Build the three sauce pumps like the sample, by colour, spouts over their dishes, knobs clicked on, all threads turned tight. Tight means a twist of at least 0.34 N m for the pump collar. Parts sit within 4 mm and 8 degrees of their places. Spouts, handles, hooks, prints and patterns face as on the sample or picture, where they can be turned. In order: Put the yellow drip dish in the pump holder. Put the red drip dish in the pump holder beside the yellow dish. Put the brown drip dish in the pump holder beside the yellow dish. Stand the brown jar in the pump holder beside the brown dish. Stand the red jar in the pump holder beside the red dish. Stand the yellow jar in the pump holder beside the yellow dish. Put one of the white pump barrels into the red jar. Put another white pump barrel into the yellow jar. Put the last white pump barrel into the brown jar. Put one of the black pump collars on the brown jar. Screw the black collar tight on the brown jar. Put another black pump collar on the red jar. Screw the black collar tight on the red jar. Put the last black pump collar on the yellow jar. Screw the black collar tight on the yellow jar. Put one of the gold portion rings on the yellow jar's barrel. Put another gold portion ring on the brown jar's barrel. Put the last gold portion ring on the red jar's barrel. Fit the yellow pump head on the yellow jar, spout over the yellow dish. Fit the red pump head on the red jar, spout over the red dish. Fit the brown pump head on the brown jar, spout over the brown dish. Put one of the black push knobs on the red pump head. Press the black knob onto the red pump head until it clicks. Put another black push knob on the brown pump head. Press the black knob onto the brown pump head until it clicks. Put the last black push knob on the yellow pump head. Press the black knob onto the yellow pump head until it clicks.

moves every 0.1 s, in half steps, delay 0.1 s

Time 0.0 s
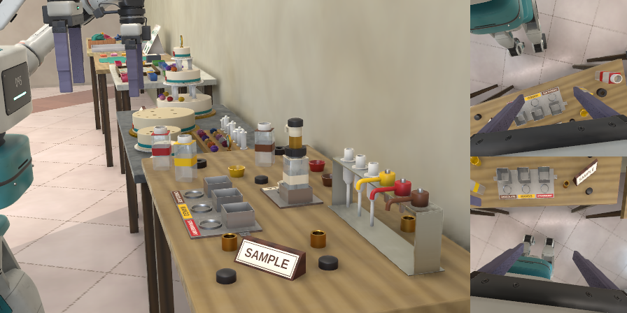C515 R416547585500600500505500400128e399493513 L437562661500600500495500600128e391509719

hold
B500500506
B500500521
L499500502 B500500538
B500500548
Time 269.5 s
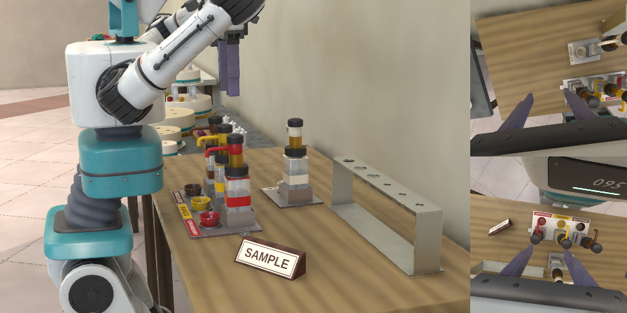C515 R498558621500600500478500598080e504502547 L496571705500600500522500403080e446530755

hold
hold
hold
hold
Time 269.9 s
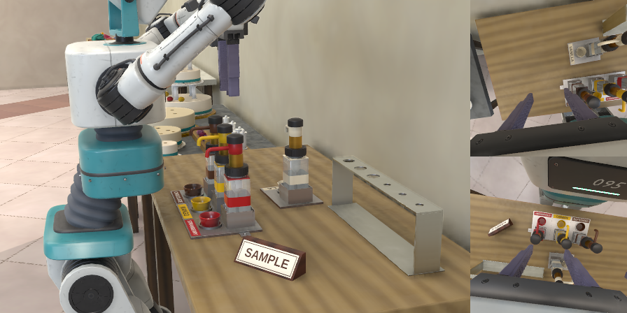C515 R498558621500600500478500598080e504502547 L496571705500600500522500403080e446530755

hold
hold
hold
hold
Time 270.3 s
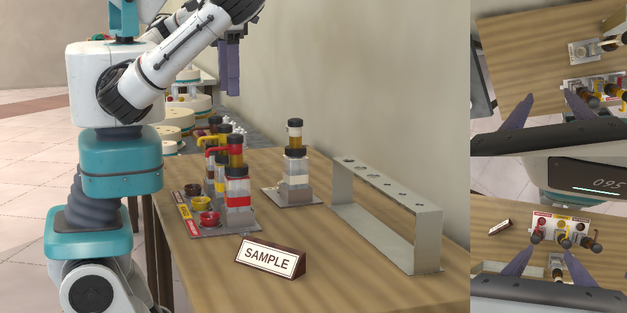C515 R498558621500600500478500598080e504502547 L496571705500600500522500403080e446530755

done
